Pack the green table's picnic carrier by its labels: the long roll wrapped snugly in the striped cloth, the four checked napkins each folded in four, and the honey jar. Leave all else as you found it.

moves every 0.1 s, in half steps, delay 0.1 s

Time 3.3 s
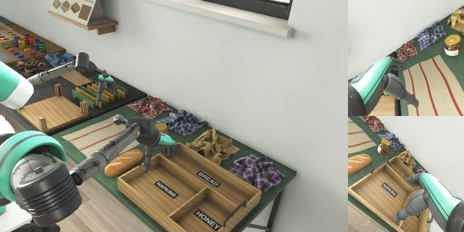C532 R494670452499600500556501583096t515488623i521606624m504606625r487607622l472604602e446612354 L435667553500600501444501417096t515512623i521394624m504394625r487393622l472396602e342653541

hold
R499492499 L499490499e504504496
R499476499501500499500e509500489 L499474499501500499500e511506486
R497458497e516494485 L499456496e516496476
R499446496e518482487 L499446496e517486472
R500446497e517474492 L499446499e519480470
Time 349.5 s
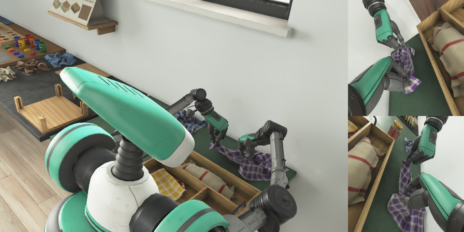C532 R580695491506600504449500586000t516540623i517554624m506545563r490543556l478541551e573656390 L555694516504600507414500550000t515462626i516448626m506455563r490457556l478458551e467669484

R500490490 L500492493
hold
hold
hold
hold
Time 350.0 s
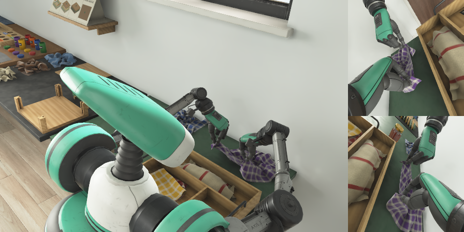C532 R579693489506600504448499586000t516540623i517554624m506545563r490543556l478541551e575657387 L555693515504600506414500551000t515462626i516448626m506455563r490457556l478458551e467670484

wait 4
R498504503 L496504502
R494510508 L494508505
R492518512498500499500 L492514509
R488520514 L491518513
R488522514 L490522515499500502500
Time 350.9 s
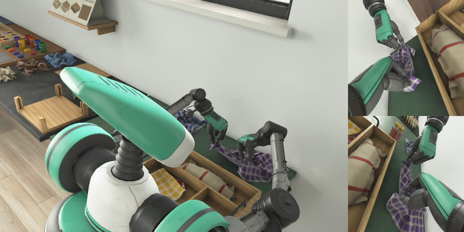C532 R578696491506600503448500586000t516540623i517554624m506545563r490543556l478541551e574657389 L554695516504600506414500551000t515462626i516448626m506455563r490457556l478458551e466670484

R491524513500500500500 L488524514
R491526513 L489524512
R491524513 L489522512
R492520509 L492518509
R494514505 L495514507
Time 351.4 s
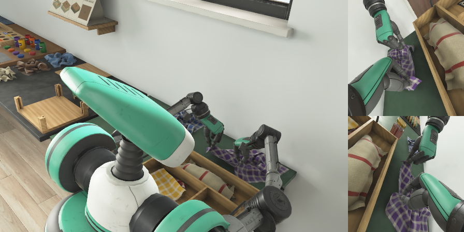C532 R576702494506600503448500585000t516540623i517554624m506545563r490543556l478541551e570659392 L551701519503600506414500551000t515462626i516448626m506455563r490457556l478458551e465671484

R498506503 L498508503
hold
hold
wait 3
B500504500
B500516500
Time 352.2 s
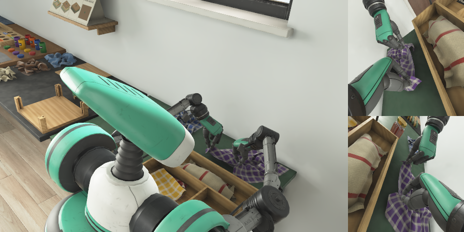C532 R575704495506600503448500586000t516540623i517554624m506545563r490543556l478541551e569659393 L551703520503600506414500551000t515462626i516448626m506455563r490457556l478458551e465672484

B500530500
B500540500
B500540500
B500532500
B500516500
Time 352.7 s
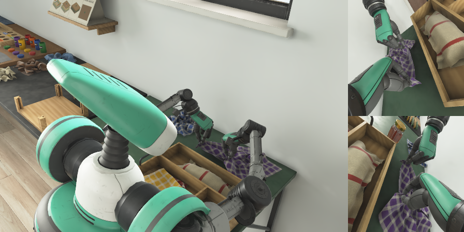C532 R566704504506600503448500586000t516540623i517554624m506545563r490543556l478541551e558659404 L541703529503600506414500551000t515462626i516448626m506455563r490457556l478458551e454672495

hold
hold
hold
hold
hold
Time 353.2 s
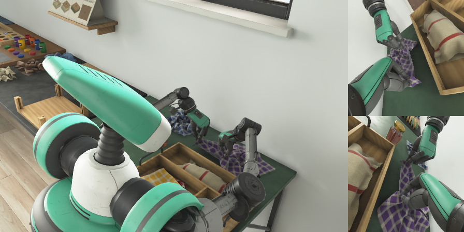C532 R563704508506600503448500586000t516540623i517554624m506545563r490543556l478541551e556659406 L538703533503600506414499551000t515462626i516448626m506455563r490457556l478458551e452672498

hold
hold
hold
hold
hold
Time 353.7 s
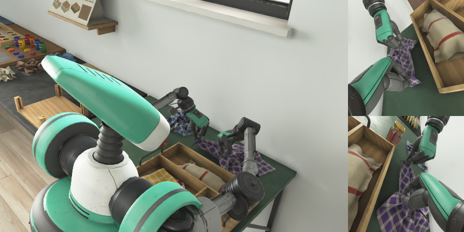C532 R562704508506600503448500586000t516540623i517554624m506545563r490543556l478541551e555659407 L537703533503600506414500551000t515462626i516448626m506455563r490457556l478458551e451672498

R500494500 L500494500
R498478499e482498505 L500478500e506484492
R498458499501500498500e467486509 L498458499501500498500e510464482
R498446499e458466512 L497446498e512446479
R498450496e458456515 L498450496e514442480
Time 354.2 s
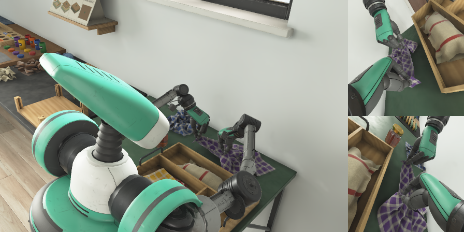C532 R562699509506600504448500586000t516540623i517554624m506545563r490543556l478541551e552658407 L537698534504600506414500551000t515462626i516448626m506455563r490457556l478458551e452668496

R498460499e459454513 L499458497e515444481
R500474500e461452515 L502472501e514446480
R500492500499500502500e467464513 L502492501499500502500e514462483
R500502500e482484509
hold
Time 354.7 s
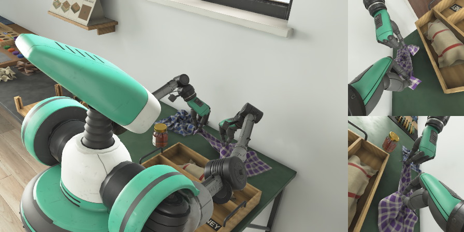C532 R562689509506600504448500586000t516540623i517554624m506545563r490543556l478541551e542646411 L537688534504600506414500551000t515462626i516448626m506455563r490457556l478458551e456654491

hold
R500496500
L498496499
hold
hold
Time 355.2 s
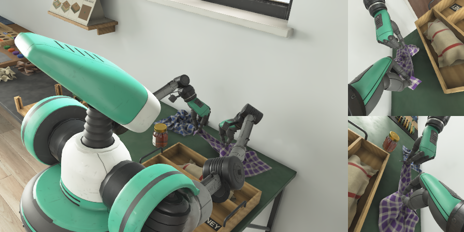C532 R562690509506600504448500586000t516540623i517554624m506545563r490543556l478541551e542647411 L537689534503600506414500551000t515462626i516448626m506455563r490457556l478458551e456654491

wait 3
L500498500
hold
hold
R504484498502500494500 L501484498505500496500
R508466496505500489500e522512479 L503466495512500493500
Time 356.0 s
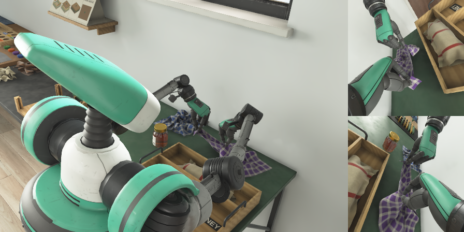C532 R562690509506600504448500586000t516540623i517554624m506545563r490543556l478541551e542647411 L537689534503600506414500551000t515462626i516448626m506455563r490457556l478458551e456654491

R510448492511500483500e531518468 L505448493518500491500
R510436490514500480500 L507436490520500489500
R511428488512500479500 L510428490521500487500
R511428488512500479500 L510428490521500487500
R512428489512498479500 L511428488521500487500
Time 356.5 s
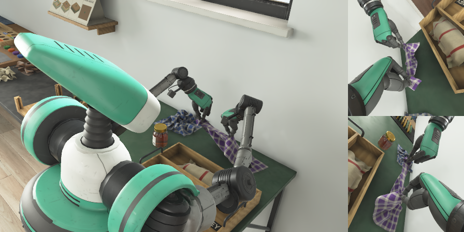C532 R565674507523596513448500586000t516540623i517554624m506545563r490543556l478541551e548650404 L539674532513597523414500551000t515462626i516448626m506455563r490457556l478458551e452658492

R512430486511498481500 L511430488520500489500
R513428485511500481500 L512430486518500488500
R511428483511500483500 L512428482517500490500
R510428482510500485500 L511430481516500491500
R510430482509500484500 L511430481516500491500
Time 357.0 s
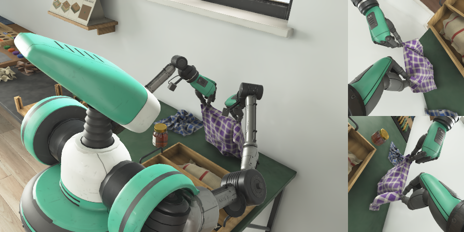C532 R569657504537590523448500585000t516540623i517554624m506545563r490543556l478541551e553649400 L543656530522590537414500551000t515462626i516448626m506455563r490457556l478458551e451657493

R508430481510500482500 L509430480517500490500
R506430480510500482500 L507430478517500490500
R502430479510500485500 L505430479516500491500
R499428480509500487500 L502428479516500491500
R499430477506500487500 L499430477513502492500
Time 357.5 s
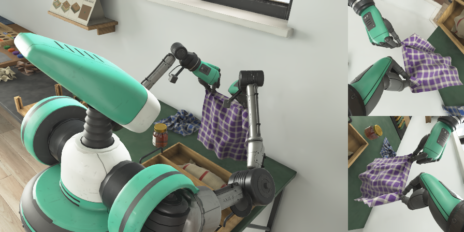C532 R571637499551580531448500585000t516540623i517554624m506545563r490543556l478541551e557644396 L545636524530580551414500551000t515462626i516448626m506455563r490457556l478458551e453652494

R495430475506500487500 L497430476513500492500
R492432473507500486500 L495432472513500492500
R491434474509500487500 L493434471513500492500
R491446477507500490500 L493446476511500495500
R492462483505500493500 L492462483508500496500
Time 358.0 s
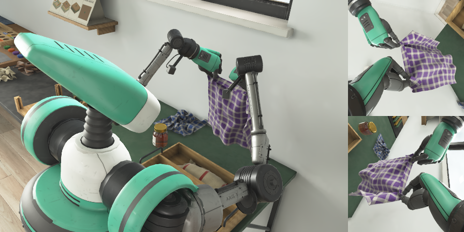C532 R570619492560571537448500585000t516540623i517554624m506545563r490543556l478541551e560639394 L544618518536571560414500551000t515462626i516448626m506455563r490457556l478458551e455646495

R496480492 L496480492
hold
R500500500
hold
hold
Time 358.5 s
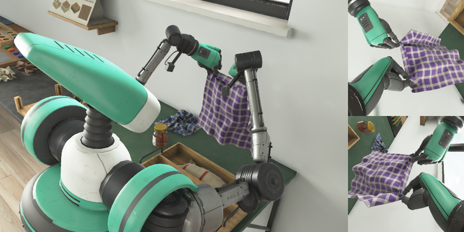C532 R569615491562569538448500585000t516540623i517554624m506545563r490543556l478541551e561637394 L543614516537569562414500551000t515462626i516448626m506455563r490457556l478458551e455644495

hold
hold
hold
hold
hold
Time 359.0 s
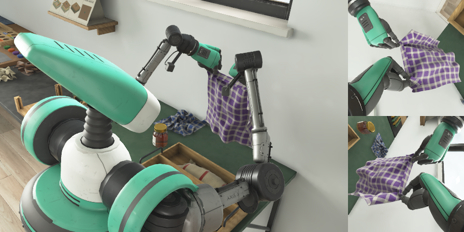C532 R569615491562569538448500585000t516540623i517554624m506545563r490543556l478541551e561637394 L543614516537569562414500551000t515462626i516448626m506455563r490457556l478458551e455644495

hold
hold
hold
hold
hold
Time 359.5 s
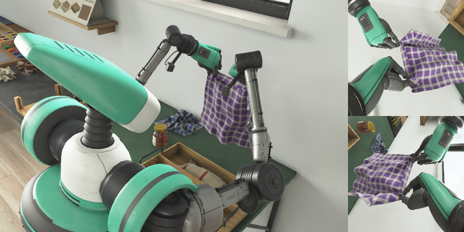C532 R569615491562569538448500585000t516540623i517554624m506545563r490543556l478541551e561637394 L543614516537569562414500551000t515462626i516448626m506455563r490457556l478458551e455644495

hold
hold
hold
hold
hold
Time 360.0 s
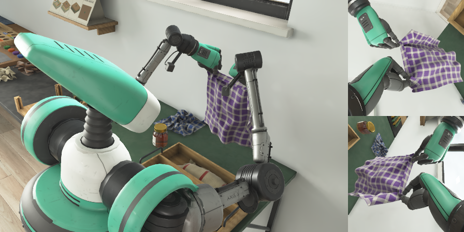C532 R569615491562569538448500585000t516540623i517554624m506545563r490543556l478541551e561637394 L543614516537569562414500551000t515462626i516448626m506455563r490457556l478458551e455644495

hold
hold
hold
hold
hold
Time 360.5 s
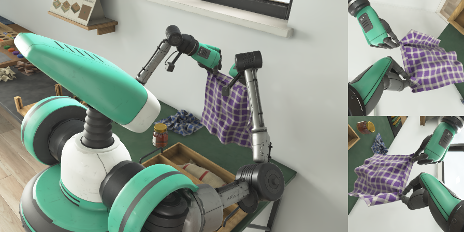C532 R569615491562569538448500585000t516540623i517554624m506545563r490543556l478541551e561637394 L543614516537569562414500551000t515462626i516448626m506455563r490457556l478458551e455644495

hold
hold
hold
hold
hold
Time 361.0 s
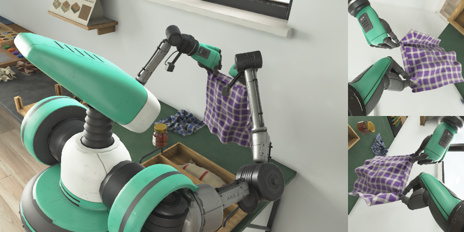C532 R569615491562569538448500585000t516540623i517554624m506545563r490543556l478541551e561637394 L543614516537569562414500551000t515462626i516448626m506455563r490457556l478458551e455644495

hold
hold
hold
hold
hold
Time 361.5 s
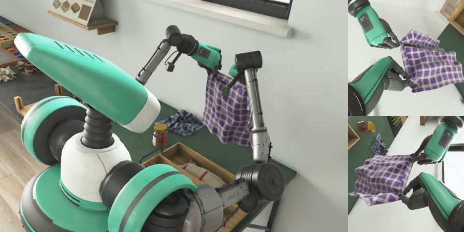C532 R569615491562569538448500585000t516540623i517554624m506545563r490543556l478541551e561637394 L543614516537569562414500551000t515462626i516448626m506455563r490457556l478458551e455644495

hold
hold
B500501500
B500505500
B499512500
B499520500
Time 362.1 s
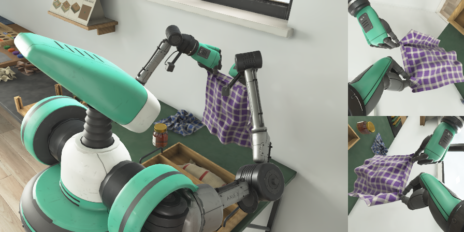C532 R569615491561569538448500585000t516540623i517554624m506545563r490543556l478541551e560637394 L543614517537569562414500551000t515462626i516448626m506455563r490457556l478458551e455644496

R492498504 B499526500
B499532500
B498538500
B498544500
B497548500
